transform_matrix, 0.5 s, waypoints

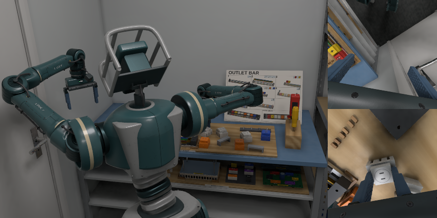R 338 -498 53, -1 0 -100, 26 -96 0, 37. L 404 103 315, 0 0 -100, 0 100 0, 110. Base. Camera -1005 458 836, 82 -44 -38, -49 -87 -6
right matrix: 0.965 0.264 -0.009 0.338 0.264 -0.965 0.002 -0.498 -0.008 -0.004 -1.000 0.053; gripper: 0.037
left matrix: -1.000 0.000 0.000 0.404 0.000 1.000 0.000 0.103 0.000 0.000 -1.000 0.315; gripper: 0.110
base: 0.000 0.000 0.000

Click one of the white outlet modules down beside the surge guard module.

right matrix: 0.930 0.368 -0.006 0.367 0.368 -0.930 -0.006 -0.432 -0.007 0.004 -1.000 0.110; gripper: 0.027
